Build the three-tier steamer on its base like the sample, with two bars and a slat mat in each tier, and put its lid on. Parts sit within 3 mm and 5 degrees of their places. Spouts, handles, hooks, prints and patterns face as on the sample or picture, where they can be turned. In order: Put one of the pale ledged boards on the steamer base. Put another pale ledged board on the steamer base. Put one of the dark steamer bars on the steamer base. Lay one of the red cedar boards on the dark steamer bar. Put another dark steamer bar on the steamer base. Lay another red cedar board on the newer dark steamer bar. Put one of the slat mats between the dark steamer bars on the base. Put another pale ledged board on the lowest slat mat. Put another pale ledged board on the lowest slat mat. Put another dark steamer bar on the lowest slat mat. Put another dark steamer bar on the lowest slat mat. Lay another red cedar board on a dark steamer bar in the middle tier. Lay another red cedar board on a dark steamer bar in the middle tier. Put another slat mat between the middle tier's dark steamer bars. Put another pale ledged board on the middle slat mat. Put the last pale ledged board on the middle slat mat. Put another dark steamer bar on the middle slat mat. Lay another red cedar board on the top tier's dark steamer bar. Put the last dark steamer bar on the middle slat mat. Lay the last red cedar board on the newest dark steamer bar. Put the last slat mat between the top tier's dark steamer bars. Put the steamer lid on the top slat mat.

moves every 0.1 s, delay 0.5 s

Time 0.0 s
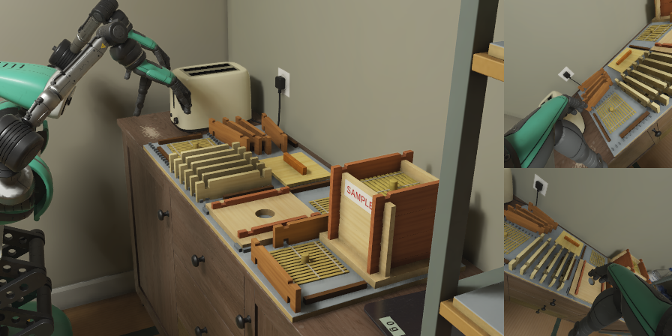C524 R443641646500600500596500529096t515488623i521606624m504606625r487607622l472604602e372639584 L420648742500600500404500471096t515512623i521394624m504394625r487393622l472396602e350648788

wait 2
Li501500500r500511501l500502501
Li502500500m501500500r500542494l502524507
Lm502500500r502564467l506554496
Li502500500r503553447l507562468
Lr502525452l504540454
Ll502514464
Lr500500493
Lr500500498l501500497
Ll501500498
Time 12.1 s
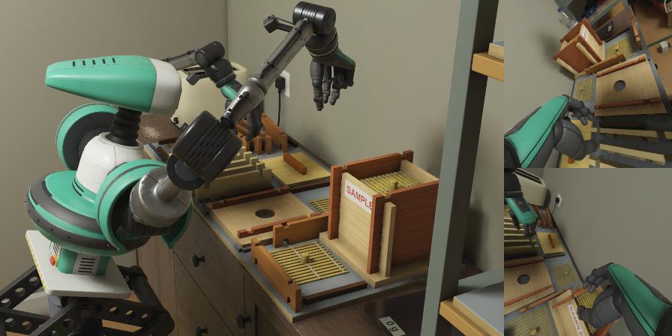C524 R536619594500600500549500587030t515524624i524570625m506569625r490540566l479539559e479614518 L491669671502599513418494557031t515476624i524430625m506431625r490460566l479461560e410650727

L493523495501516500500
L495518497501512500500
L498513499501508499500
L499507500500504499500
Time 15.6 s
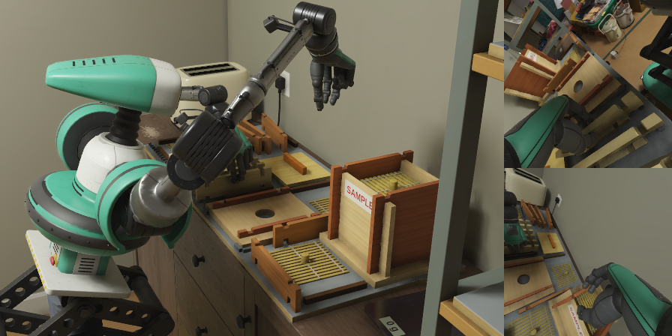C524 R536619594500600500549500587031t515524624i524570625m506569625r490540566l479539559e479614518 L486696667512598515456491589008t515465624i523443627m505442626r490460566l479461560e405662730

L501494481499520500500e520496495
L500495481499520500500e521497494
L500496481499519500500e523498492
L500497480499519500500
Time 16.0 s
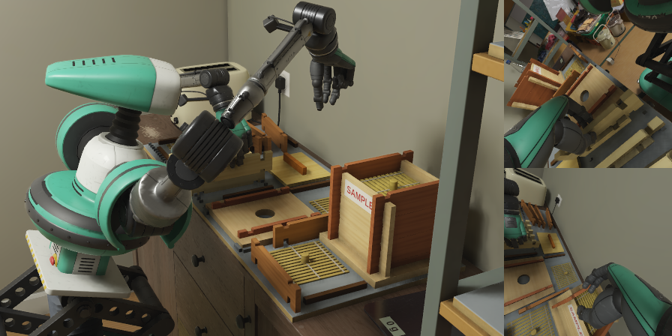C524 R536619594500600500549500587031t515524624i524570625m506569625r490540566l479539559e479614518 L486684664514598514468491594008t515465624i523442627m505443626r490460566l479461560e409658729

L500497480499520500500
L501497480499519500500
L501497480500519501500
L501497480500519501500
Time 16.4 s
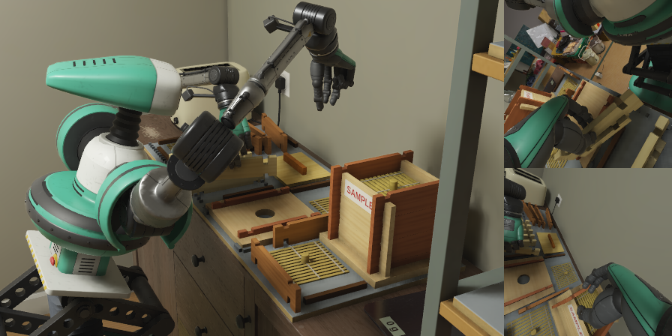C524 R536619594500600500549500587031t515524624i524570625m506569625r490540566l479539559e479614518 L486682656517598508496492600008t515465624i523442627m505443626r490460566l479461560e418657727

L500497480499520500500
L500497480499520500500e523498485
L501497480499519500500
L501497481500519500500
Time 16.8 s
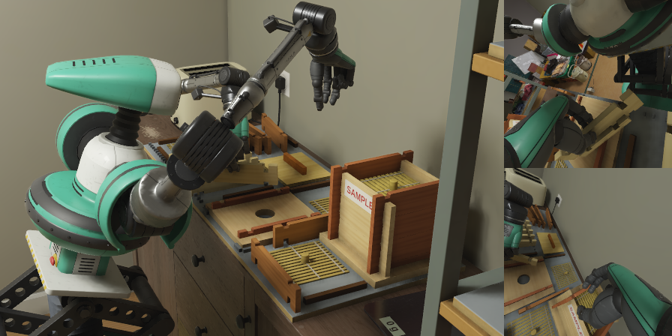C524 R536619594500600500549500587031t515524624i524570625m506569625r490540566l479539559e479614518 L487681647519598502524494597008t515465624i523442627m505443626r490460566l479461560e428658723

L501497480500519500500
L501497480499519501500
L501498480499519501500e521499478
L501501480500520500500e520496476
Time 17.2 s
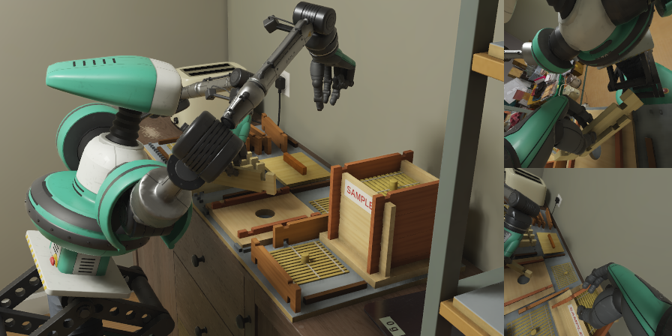C524 R536619594500600500549500587031t515524624i524570625m506569625r490540566l479539559e479614518 L487680639517598496551494586008t515465624i523442627m505443626r490460566l479461560e439658717

L501504481500519500500
L500509486500518500500
L500515492500516501500
L500518497500510500500
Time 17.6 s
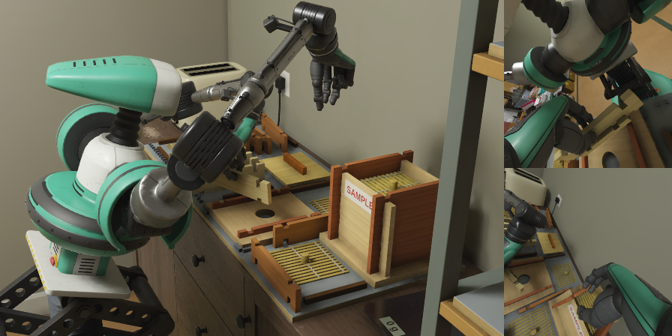C524 R536619594500600500549500587031t515524624i524570625m506569625r490540566l479539559e479614518 L488678630515598490573496568008t515465624i523442627m505443626r490460566l479461560e449658708

L500519499
L500512500
hold
hold
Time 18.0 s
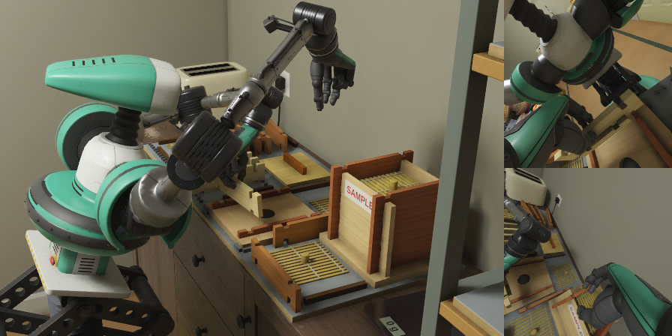C524 R536619594500600500549500587031t515524624i524570625m506569625r490540566l479539559e479614518 L488681623511598487589496546008t515465624i523442627m505443626r490460566l479461560e457658699

hold
hold
L499500500500501502500
L499501499499501504500
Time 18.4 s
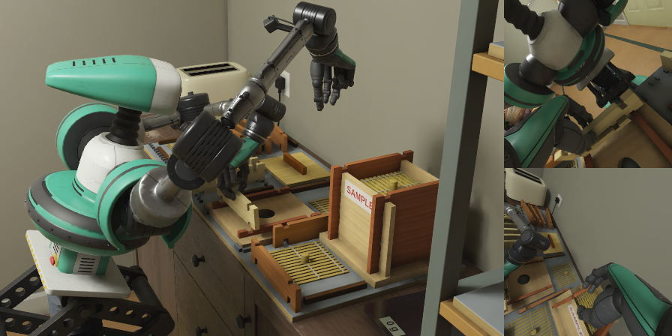C524 R536619594500600500549500587031t515524624i524570625m506569625r490540566l479539559e479614518 L488688622510598486591496541008t515465624i523442627m505443626r490460566l479461560e458662697

L500503498499501505500
L500505499499501504500
L500508500e501502499
L500511500500500501500e499502502
L499511500
L499509500
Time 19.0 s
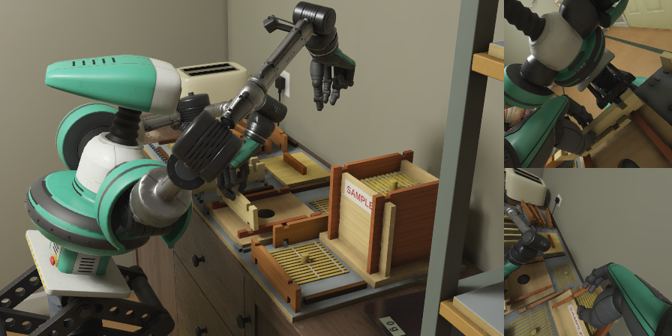C524 R536619594500600500549500587031t515524624i524570625m506569625r490540566l479539559e479614518 L488688622508599485592499540008t515465624i523442627m505443626r490460566l479461560e459662697

hold
L500501500
hold
hold
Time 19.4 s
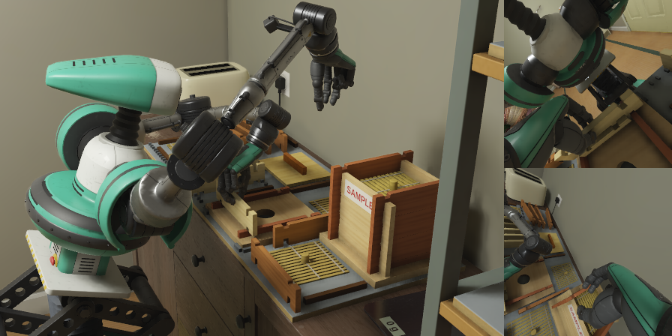C524 R536619594500600500549500587031t515524624i524570625m506569625r490540566l479539559e479614518 L488691622504599485592503539008t515465624i523442627m505443626r490460566l479461560e459664697

Lt501494498i500503499m500503499
L500499500t500501500i500501500m500501500
Li500499500m500499500
Lt500501500i499498500m500498500
Lt500502500i499497500m500497500
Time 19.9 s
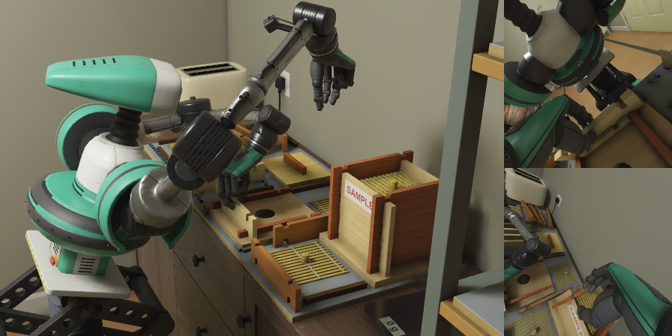C524 R536619594500600500549500587031t515524624i524570625m506569625r490540566l479539559e479614518 L488694622503599485592503539008t515465624i523442627m505443626r490460566l479461560e459665697

Lt500503500i499497500m500497500
Lt500505500i500493499m500495499
Lt500505500m501495499
Lt500509500i501491499m501491499
Lt500506500m501493500
Lt500503500
Li501499500
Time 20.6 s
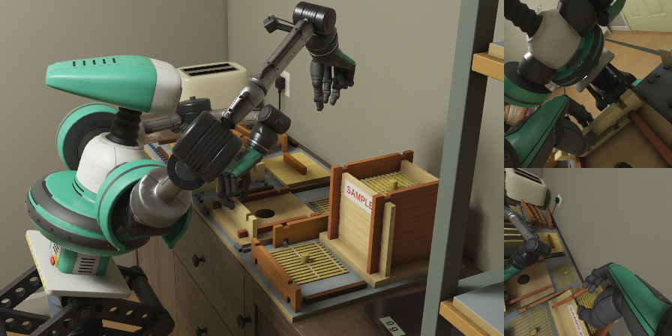C524 R536619594500600500549500587031t515524624i524570625m506569625r490540566l479539559e479614518 L488694622503599485592503539014t515468624i522439627m505440626r490460566l479461560e459665697

hold
L499494500
L499485500
L499479503501497500500
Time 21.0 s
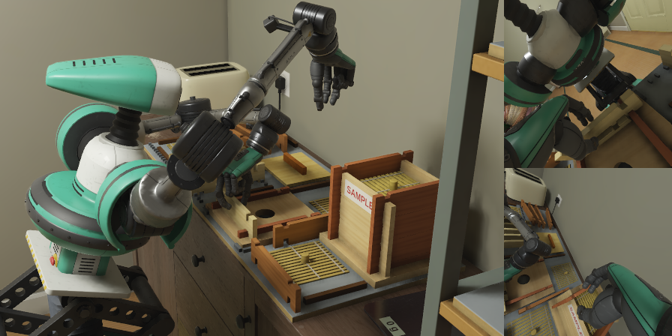C524 R536619594500600500549500587031t515524624i524570625m506569625r490540566l479539559e479614518 L488694622503599485592503539028t515475624i523432626m506433625r490460566l479461560e459665697

L499478509501492500500
L498483515501487500500
L497491520502483500500e482493523
L496497522502481500500
L496499522502481500500
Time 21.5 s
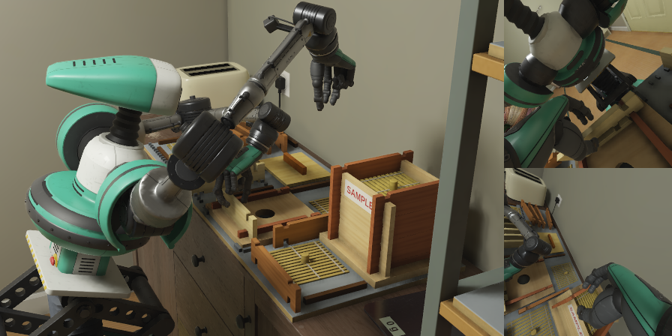C524 R536619594500600500549500587031t515524624i524570625m506569625r490540566l479539559e479614518 L487691622503599485592503539032t515476624i524429626m506430625r490460566l479461560e459664697

L497501522502481500500
L498501522502482500500
L497501522503482501500
L497500522503481501500e476496519
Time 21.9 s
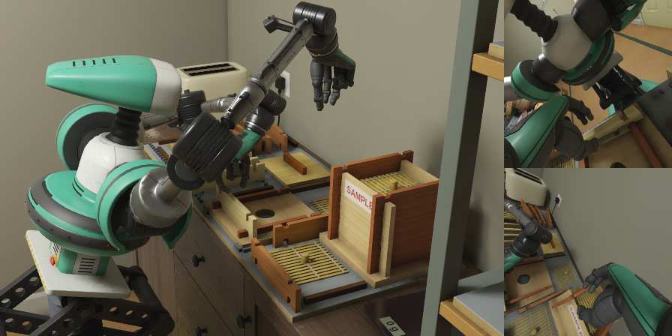C524 R536619594500600500549500587031t515524624i524570625m506569625r490540566l479539559e479614518 L487684628506599488584502554032t515476624i524429626m506430625r490460566l479461560e455661702

L497500522502481501500e475497518
L497501522502481501500e475498516
L498500522502482501500e474498515
L498501522502482501500
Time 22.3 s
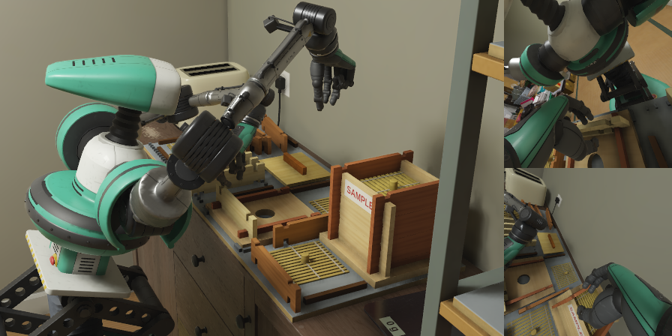C524 R536619594500600500549500587031t515524624i524570625m506569625r490540566l479539559e479614518 L486684637509599493566500575032t515476624i524429626m506430625r490460566l479461560e445661712

L497501521502481501500
L497501522502481501500
L498500522502482501500
L498501522501482502500
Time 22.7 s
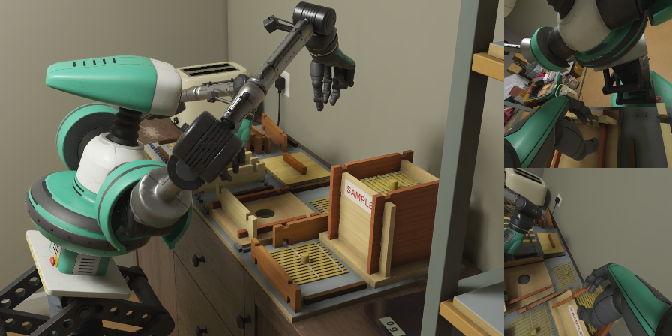C524 R536619594500600500549500587031t515524624i524570625m506569625r490540566l479539559e479614518 L485685647508600498543498590032t515476624i524429626m506430625r490460566l479461560e435660720

L498501522501481502500
L497501522502481502500
L497501522502482502500
L498501522501482502500e478496504
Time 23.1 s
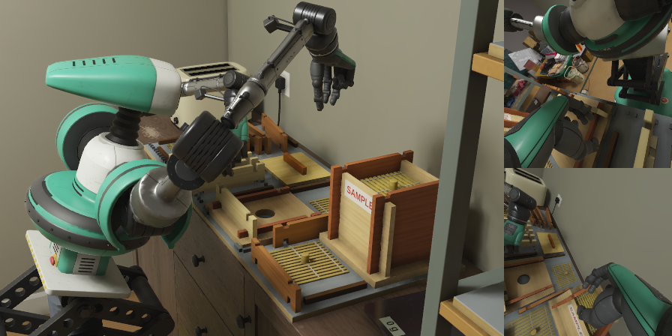C524 R536619594500600500549500587031t515524624i524570625m506569625r490540566l479539559e479614518 L484685656507600503517496599032t515476624i524429626m506430625r490460566l479461560e424660725

L498503521501482502500
L498504520501482502500
L499508514501486501500
L499511506500492501500
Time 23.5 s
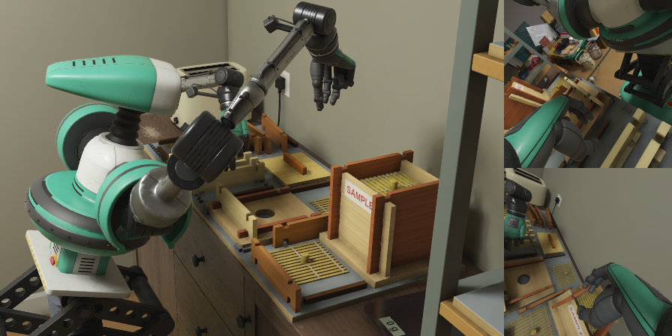C524 R536619594500600500549500587031t515524624i524570625m506569625r490540566l479539559e479614518 L482686666503600507490494599032t515476624i524429626m506430625r490460566l479461560e414660728

L500510501
hold
L500501500
hold
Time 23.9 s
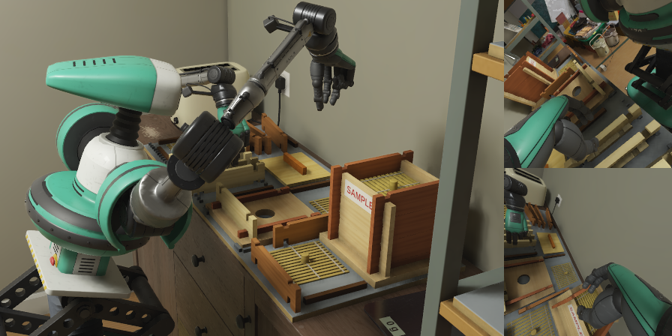C524 R536619594500600500549500587031t515524624i524570625m506569625r490540566l479539559e479614518 L481687675498600508464492593032t515476624i524429626m506430625r490460566l479461560e405660730

Li500502500m500501500
L500504500501499500500t500495500i500506500m500505500
L500512500i500506500
L500517500i500507500m500505500
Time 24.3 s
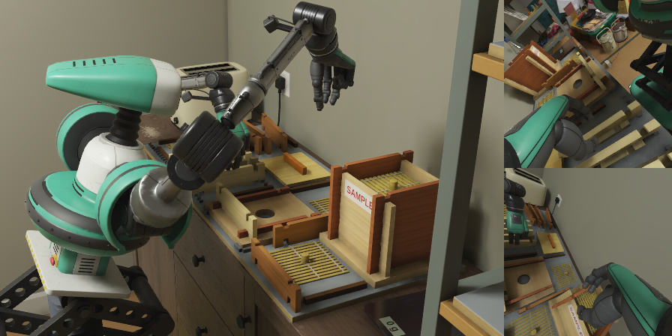C524 R536619594500600500549500587031t515524624i524570625m506569625r490540566l479539559e479614518 L481691677496600508458491590032t515476624i524429626m506430625r490460566l479461560e403661730

L500517501500500499500t500496500i500507500m500505500
L500512501t500496500i500507500m500505500
L500505500t500496500i500507500m500505500
Lt500496500i500507499m500505500
Lt500496500i499502499m500505500
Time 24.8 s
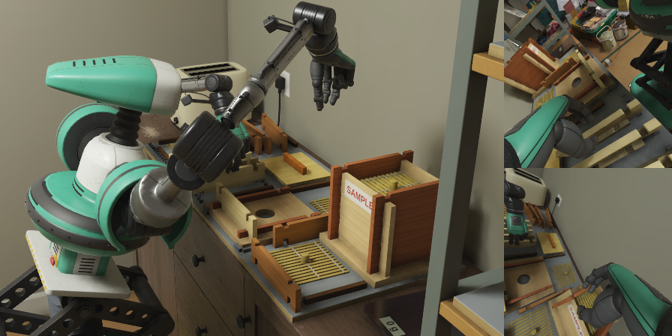C524 R536619594500600500549500587031t515524624i524570625m506569625r490540566l479539559e479614518 L481694677496600509457491590023t515472624i524435626m506434625r490460566l479461560e402662730

Lt500501500m500505500
Lm500506500
Lt500498500i499503499m500501499
Lt501487497i498506498m499506497
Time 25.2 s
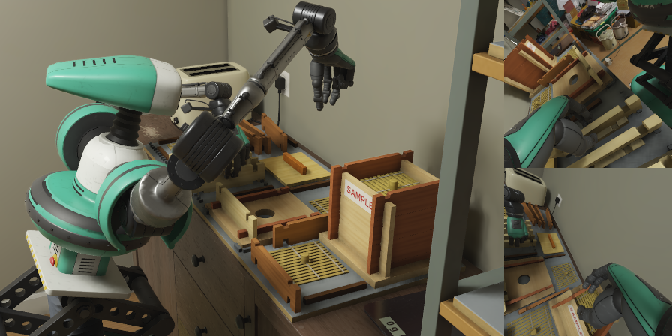C524 R536619594500600500549500587031t515524624i524570625m506569625r490540566l479539559e479614518 L481698677497600508457491590013t515468624i524442626m506440625r490460566l479461560e401663730

Li498506498
Li498506498
Lt501490497
L500500500
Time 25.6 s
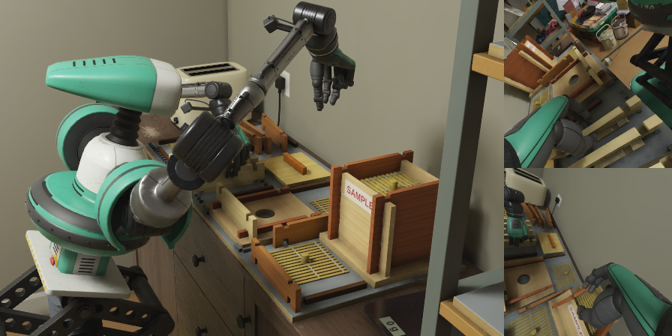C524 R536619594500600500549500587031t515524624i524570625m506569625r490540566l479539559e479614518 L481698677497600509457491590011t515469625i523443625m506444626r490460566l479461560e401663730

Li499506498
hold
hold
hold
L499490500
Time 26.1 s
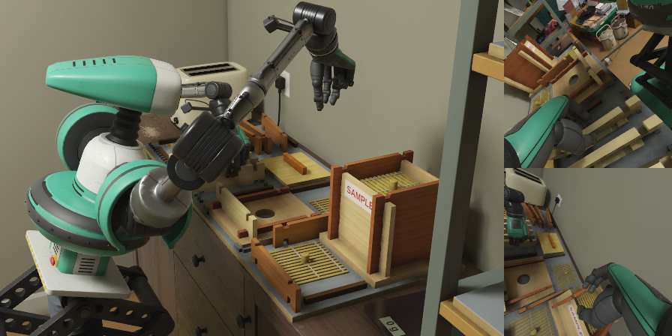C524 R536619594500600500549500587031t515524624i524570625m506569625r490540566l479539559e479614518 L481698677497600508457491590008t515467625i522444625m505444626r490460566l479461560e401663730

L499478500
L501464499500498500500
L502457498500495500500e508484498
L504459496500489500500
L507466493499484500500
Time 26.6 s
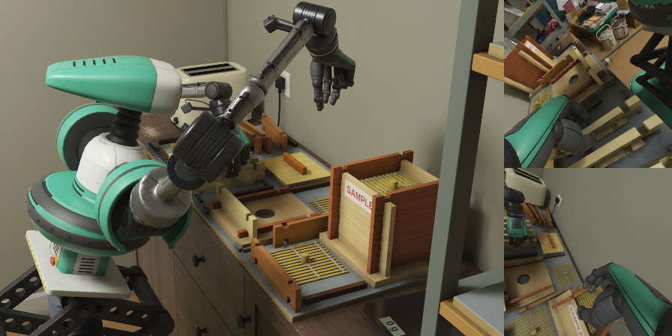C524 R536619594500600500549500587031t515524624i524570625m506569625r490540566l479539559e479614518 L482698677497600508457491590008t514467624i521444625m505444626r490460566l479461560e401663730

L511473490499481500500
L515477487499480499500
L519484484500480499500
L521490482500480500500
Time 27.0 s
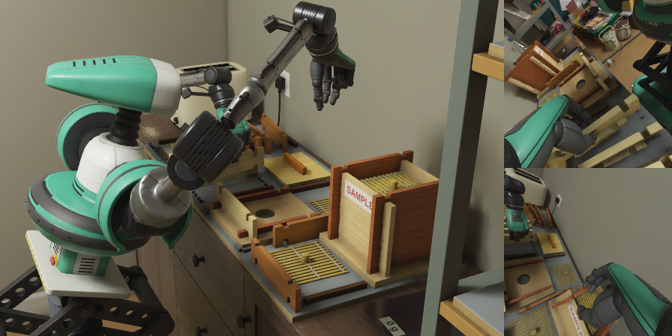C524 R536619594500600500549500587031t515524624i524570625m506569625r490540566l479539559e479614518 L482685677497600508454491588008t515467625i521444625m505444626r490460566l479461560e403659730

L522495480499480500500e519484493
L523500480499480499500e519486492
L523504480500480498500e521488491
L523507480500479499500e521490491
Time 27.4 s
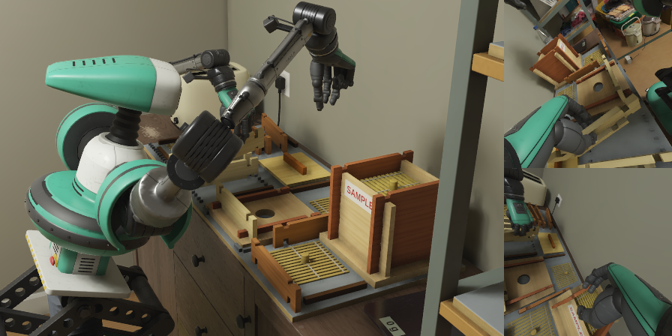C524 R536619594500600500549500587031t515524624i524570625m506569625r490540566l479539559e479614518 L486673673495600506433492574008t515467625i521444625m505444626r490460566l479461560e408654729

L522507480500479499500
L521509481500480499500
L522510481500480498500
L522510481499480498500
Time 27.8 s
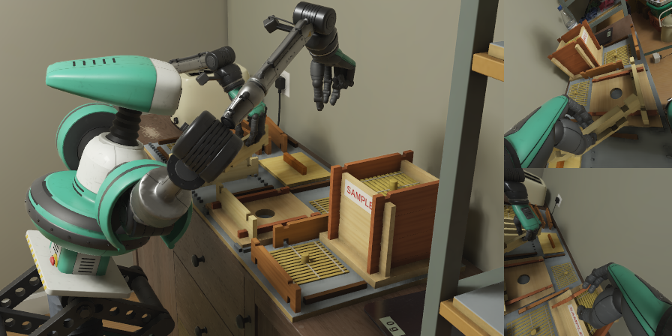C524 R536619594500600500549500587031t515524624i524570625m506569625r490540566l479539559e479614518 L496671665494600504415493552008t515467625i521444625m505444626r490460566l479461560e416648726

L521510481499480499500
L521510481500480499500
L521511481500480499500e526488475
L521512481500480499500
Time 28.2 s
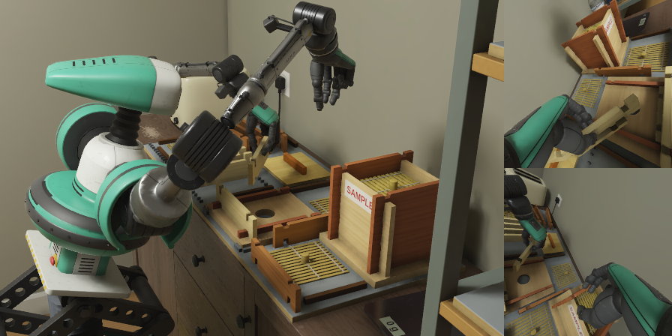C524 R536619594500600500549500587031t515524624i524570625m506569625r490540566l479539559e479614518 L504674657494600502404494528008t515467625i521444625m505444626r490460566l479461560e426644721

L519513482500480499500
L517513484501482498500
L511513490501486499500
L506511495500491499500
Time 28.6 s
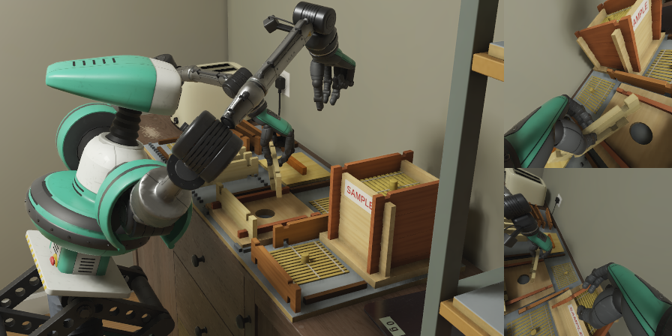C524 R536619594500600500549500587031t515524624i524570625m506569625r490540566l479539559e479614518 L514679648495600500400495496008t515467625i521444625m505444626r490460566l479461560e437640713

L502506498
hold
hold
L499499500500500500500
